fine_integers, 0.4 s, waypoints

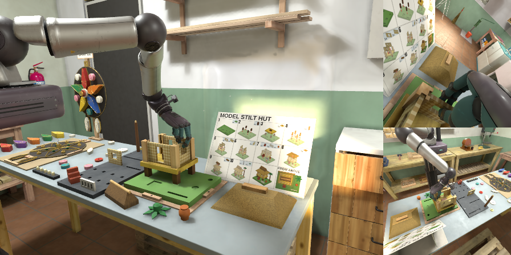R 566 -148 154, 0 -8 -100, -6 -100 8, 6, tips 14 35 124, 24 55 126, 6 56 125, -10 42 56, -22 42 51. Base. Camera -244 -718 455, 82 53 -23, 54 -84 -4
56634,-14767,15401,30624,-862,65,564,1445,3485,12444,2447,5492,12587,612,5604,12511,-979,4242,5630,-2181,4199,5064,0,0,0

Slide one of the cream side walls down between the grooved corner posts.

56638,-14767,15362,30631,-729,64,2684,1539,2663,12442,2330,6757,12578,610,6785,12518,-974,4066,6030,-2181,4097,5360,-52,13,0
